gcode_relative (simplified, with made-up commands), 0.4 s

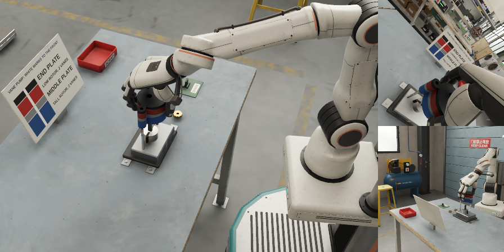R 617 30 171, -5 -20 -98, 96 -27 0, 77, tips 22 17 177, 34 116 178, 9 116 178, -15 61 80, -31 59 72. Base. Camera 479 975 1097, 2 -69 -72, -100 -7 4

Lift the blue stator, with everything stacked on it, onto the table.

G91 G1 X3.1 Y15.4 Z-0.1 A0.0 B0.0 C0.0 S62.9
